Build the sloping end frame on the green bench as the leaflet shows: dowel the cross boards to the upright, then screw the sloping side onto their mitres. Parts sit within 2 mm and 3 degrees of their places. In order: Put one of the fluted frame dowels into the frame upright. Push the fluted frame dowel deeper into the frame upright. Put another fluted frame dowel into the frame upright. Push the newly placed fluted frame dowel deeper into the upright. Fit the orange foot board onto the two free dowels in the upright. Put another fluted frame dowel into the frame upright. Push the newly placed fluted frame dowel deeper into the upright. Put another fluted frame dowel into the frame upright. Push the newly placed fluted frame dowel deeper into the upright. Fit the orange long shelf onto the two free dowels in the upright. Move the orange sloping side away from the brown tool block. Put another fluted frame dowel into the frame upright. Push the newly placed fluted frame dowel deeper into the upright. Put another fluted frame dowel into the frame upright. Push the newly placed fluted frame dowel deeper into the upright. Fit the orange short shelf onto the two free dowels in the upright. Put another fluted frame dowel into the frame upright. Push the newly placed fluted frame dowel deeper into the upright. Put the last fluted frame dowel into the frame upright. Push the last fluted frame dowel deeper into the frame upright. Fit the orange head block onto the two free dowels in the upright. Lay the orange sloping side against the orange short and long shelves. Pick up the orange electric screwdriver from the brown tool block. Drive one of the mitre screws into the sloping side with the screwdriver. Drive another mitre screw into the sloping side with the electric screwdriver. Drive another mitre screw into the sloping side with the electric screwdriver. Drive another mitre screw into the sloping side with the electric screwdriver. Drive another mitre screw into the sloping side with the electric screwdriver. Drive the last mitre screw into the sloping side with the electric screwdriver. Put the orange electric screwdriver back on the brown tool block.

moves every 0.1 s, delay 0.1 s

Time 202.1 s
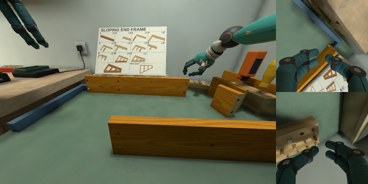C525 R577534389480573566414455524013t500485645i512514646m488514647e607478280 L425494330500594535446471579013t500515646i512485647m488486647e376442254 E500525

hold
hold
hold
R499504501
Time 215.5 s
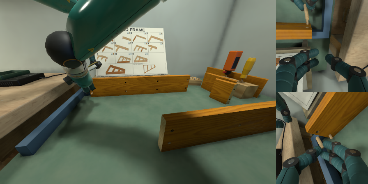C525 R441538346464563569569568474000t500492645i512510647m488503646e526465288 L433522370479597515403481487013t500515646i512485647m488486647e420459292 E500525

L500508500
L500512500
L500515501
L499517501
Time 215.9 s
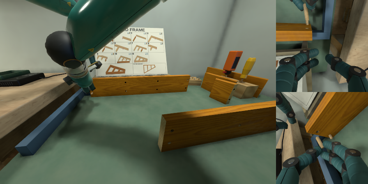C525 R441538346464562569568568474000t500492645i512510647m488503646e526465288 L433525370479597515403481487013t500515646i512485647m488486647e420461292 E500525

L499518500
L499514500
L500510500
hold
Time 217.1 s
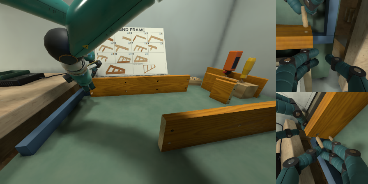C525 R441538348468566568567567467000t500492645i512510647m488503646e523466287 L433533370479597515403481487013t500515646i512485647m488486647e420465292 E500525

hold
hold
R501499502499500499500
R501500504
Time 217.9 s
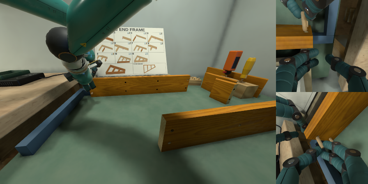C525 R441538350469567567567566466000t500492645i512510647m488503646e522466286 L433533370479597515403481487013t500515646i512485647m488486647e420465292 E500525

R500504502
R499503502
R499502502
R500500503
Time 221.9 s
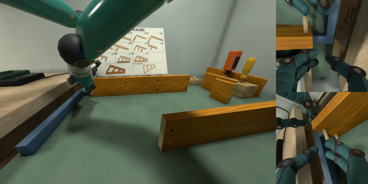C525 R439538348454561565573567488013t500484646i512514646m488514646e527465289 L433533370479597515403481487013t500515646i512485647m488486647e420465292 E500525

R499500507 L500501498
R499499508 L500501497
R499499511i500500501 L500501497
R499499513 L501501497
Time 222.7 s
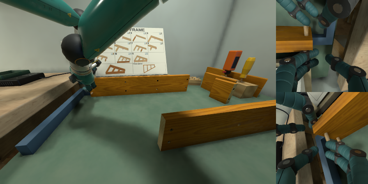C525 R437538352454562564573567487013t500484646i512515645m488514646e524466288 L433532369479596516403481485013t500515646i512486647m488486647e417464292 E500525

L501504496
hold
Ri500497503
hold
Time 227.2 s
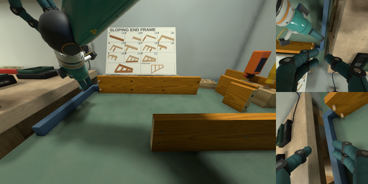C525 R439530341454561565573567488042t500470646i512529647m488529646e529457289 L433486331500594533400500500013t500515646i512486646m488486647e380439262 E500525

B498462543
B498461545
B498461545
B499461545
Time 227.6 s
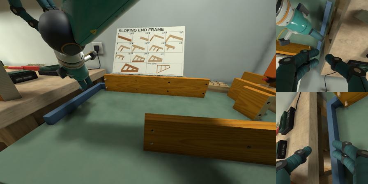C525 R439530341454561565573567488042t500470646i512529647m488529646e528457289 L433486331500594533400500500013t500515646i512486646m488486647e379439262 E500525

B499462545
B498463544
B498464542
B498465540
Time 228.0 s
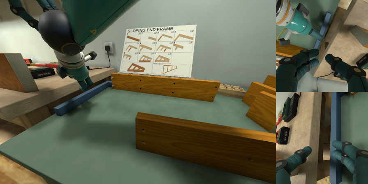C525 R439531341454561565573567488042t500470646i512529647m488529646e528457289 L433486331500594533400500500013t500515646i512486646m488486647e379439262 E500525

B498467538
B498470536
B498473532
B498476528
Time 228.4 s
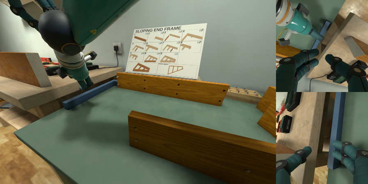C525 R439530341454561565573567488042t500470646i512529647m488529646e528457289 L433486331500594533400500500013t500515646i512486646m488486647e380439262 E500525

B499479524
B499483521
B499486516
B499490511
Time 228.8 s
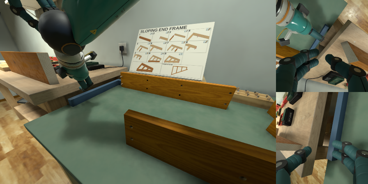C525 R439530341454561565573567488042t500470646i512529647m488529646e529457289 L433486331500594533400500500013t500515646i512486646m488486647e380439261 E500525

B499494507
hold
hold
hold
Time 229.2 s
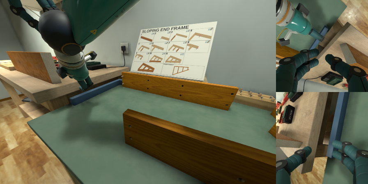C525 R439530341454561565573567488042t500470646i512529647m488529646e529457290 L433486331500594533400500500013t500515646i512486646m488486647e380439260 E500525

hold
hold
R511496499499504502500
R522492499499509504500
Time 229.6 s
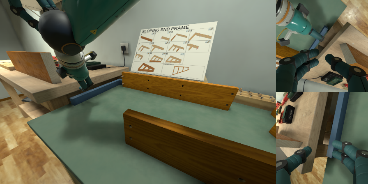C525 R439530341455561565573567487042t500470646i512529647m488529646e529457289 L433486331500594533400500500013t500515646i512486646m488486647e380439260 E500525

R536488499498515506500
R545485498497519507500e530487507
R550483498497521508500e531484505
R550482498497522508500e531484503
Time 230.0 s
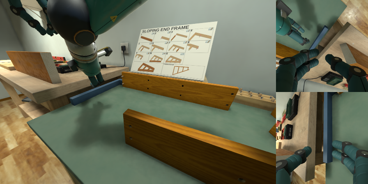C525 R456525340465560572561573469042t500470646i512529647m488529646e540454292 L433486331500594533400500500013t500515646i512486646m488486647e380439260 E500525

R550482499496522508500
R550482499496522508500
R551483499496522508500e531488500
R551483498497521508500e530487498
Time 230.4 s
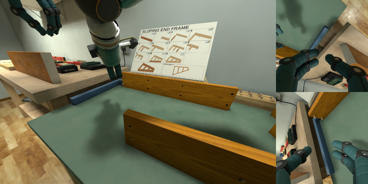C525 R478517340482560577538577449042t500470646i512529647m488529646e554449294 L433486331500594533400500500013t500515646i512486646m488486647e381439260 E500525

R550482498497521508500e531488496
R550481499497522508500e531488494
R550482499496522508500
R550483499496522508500
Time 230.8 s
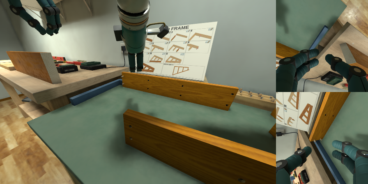C525 R500509339499563578510578438042t500470646i512529647m488529646e568443292 L433486331500594533400500500013t500515646i512486646m488486647e380439260 E500525

R550483499496522508500
R550482499497521508500e531489488
R550482499497521507500e531488486
R550482500496521508500e530492485
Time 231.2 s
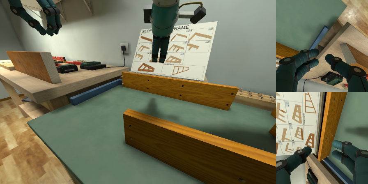C525 R522501339514567572481574435042t500470646i512529647m488529646e582439288 L433486331500594533400500500013t500515646i512486646m488486647e380439260 E500525

R549481500496522508500e531491483
R550482499497522508500e530493482
R550482499497521508500e529495481
R551483499496521508500e528496480
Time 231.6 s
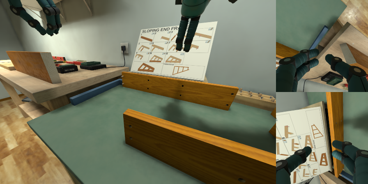C525 R544494338527574562452566443042t500470646i512529647m488529646e596436280 L433486331500594533400500500013t500515646i512486646m488486647e381439260 E500525

R550483499496521508500e526495479
R550485497497520508500e526498478
R551490493497518508500e527500476
R552494490496517508500e528501473
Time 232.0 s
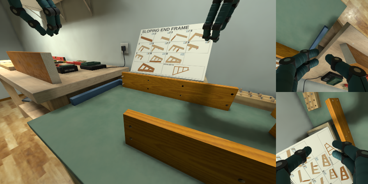C525 R566488336535580548429556457042t500470646i512529647m488529646e608435271 L433487331500594533400500500013t500515646i512486646m488486647e381439260 E500525

R552496489496516509500e527504472
R552496488497516509500e526504470
R552499487496516509500e523505471
R553498487496516509500e520505472
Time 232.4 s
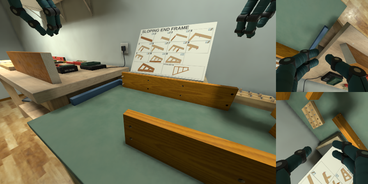C525 R588486331533587535414544474042t500470646i512529647m488529646e620436259 L433487331500594533400500500013t500515646i512486646m488486647e381439260 E500525

R552498487496516509500e518505472
R552497487496516509500
R553497487496516509500
R553497487496516509500
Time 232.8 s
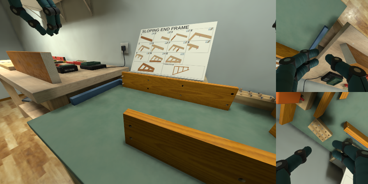C525 R611485325528593523405530494042t500470646i512529647m488529646e628438247 L433486331500594533400500500013t500515646i512486646m488486647e381439260 E500525

R553497487496515509500
R552498487497515509500
R552499487497516508500
R552501487496516508500
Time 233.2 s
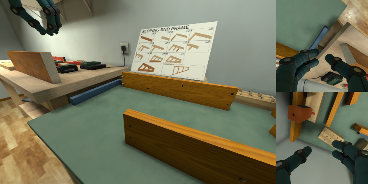C525 R634484319518598512403516515042t500470646i512529647m488529646e632440240 L433486331500594533400500500013t500515646i512486646m488486647e380439260 E500525

R551505488497514508500
R550511488497513507500
R549517488497512506500
R548521488497511506500e497505511
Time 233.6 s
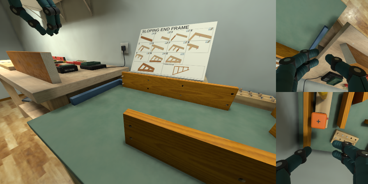C525 R655487314508600504406506535042t500470646i512529647m488529646e633442239 L433486331500594533400500500013t500515646i512486646m488486647e380439260 E500525

R546523489498510505500e496506518
R541525490499509504500
R527532493499506503500
R513533497
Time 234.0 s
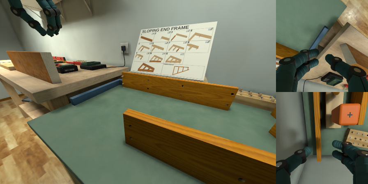C525 R674498309500600500412500548042t500470646i512529647m488529646e631445246 L433486331500594533400500500013t500515646i512486646m488486647e381439260 E500525

R504530500
R501522500
R500512500
R500504500500501500500
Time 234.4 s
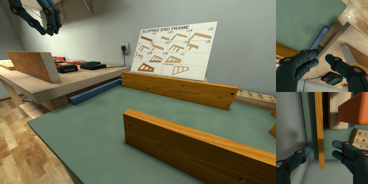C525 R675509308500600500412500548042t500470646i512529647m488529646e632450248 L433486331500594533400500500013t500515646i512486646m488486647e380439260 E500525

R500500500
hold
R500501499
R499506497
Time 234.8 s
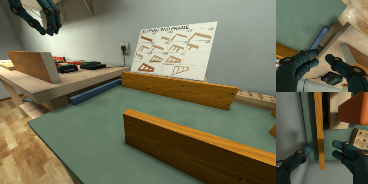C525 R675510308500600500413500549042t500470646i512529647m488529646e632450248 L433486331500594533400500500013t500515646i512486646m488486647e381439260 E500525

R499513495
R499522492
R498529490
R498531492
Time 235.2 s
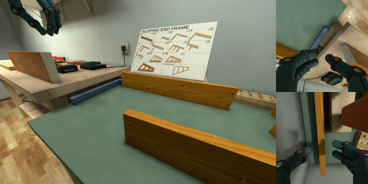C525 R675517306500600500413500549042t500470646i512529647m488529646e633451244 L433486331500594533400500500013t500515646i512486646m488486647e381439260 E500525

R499530496t500505500i500496500m500496500
R500529498t500505499m500497500
R500527500t500516495i500488497m500489497
R500524500t500504499i500497500m500498500
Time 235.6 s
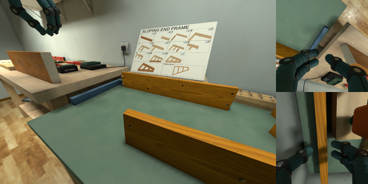C525 R675530304500600500413500549035t500474645i512526647m488526646e635454243 L433486331500594533400500500013t500515646i512486646m488486647e381439260 E500525

R500522500t500498501i500500501
R500518500i500504501
R499513500
R500506500
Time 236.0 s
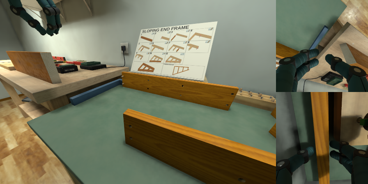C525 R674538304500600500413500549031t500475645i512524647m488524646e634458244 L433486331500594533400500500013t500515646i512486646m488486647e381439260 E500525

R500502500
hold
Rt500504500i500496500m500497500
Rt500505500m500496500
Rt500505500i500496500m500496500
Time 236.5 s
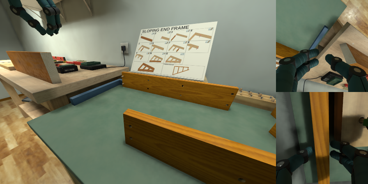C525 R674540304500600500413500549032t500475646i512524646m488524646e634458245 L433486331500594533400500500013t500515646i512486646m488486647e381439260 E500525

Rt500505500i500496500m500496500
Rt500505500i500496500m500496500
Rt500505500i500496500m500496500
Rt500501500i500496500m500496500
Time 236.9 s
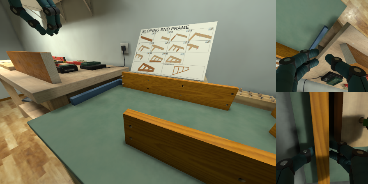C525 R674539304500600500413500549021t500481646i512519646m488519646e634458245 L433486331500594533400500500013t500515646i512486646m488486647e381439260 E500525

Rt500507497i500495498m500495498
Rt500521490i500485494m500485494
Rt500532481i500476489m500476489
R500499500t500534479i500474487m500474487
R500497500t500533480i500473487m500473487
R500495500
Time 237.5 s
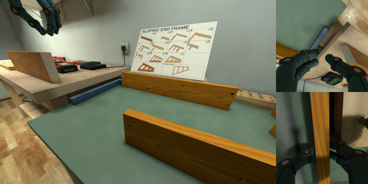C525 R674540304500600500413500549015t500485644i512517646m488517646e634458245 L433486331500594533400500500013t500515646i512486646m488486647e380439260 E500525

R500491500t500532481
R500489500
R500491500
hold
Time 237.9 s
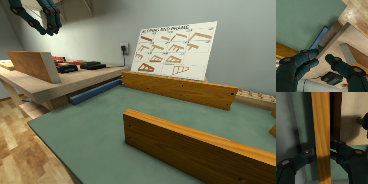C525 R675537304500600500413500549015t500485644i512517646m488517646e635457244 L433486331500594533400500500013t500515646i512486646m488486647e380439260 E500525

hold
hold
R500491500
R500482500
